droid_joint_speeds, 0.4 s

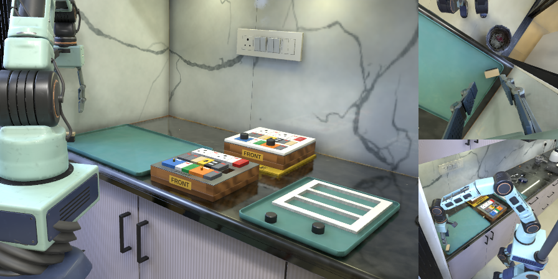R joints -20 31 1 87 -1 62 4, 535 189 122, 0 0 -100, -29 96 0, 56. Torso joints 334. Base. Camera -719 -489 421, 94 18 -28, 19 -98 3

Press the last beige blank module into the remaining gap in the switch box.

[-0.07, -0.02, -0.01, 0.33, -0.03, -0.49, 0.11, 0.59, 0.000, 0.000, 0.000, 0.000]
